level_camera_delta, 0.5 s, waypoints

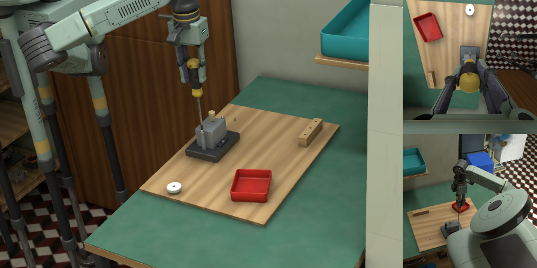R -104 746 1514, 0 100 0, -88 0 48, 31. Base. Camera 1008, -6 52 85, 99 11 0

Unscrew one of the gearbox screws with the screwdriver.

R502506500500419500469 B500500500
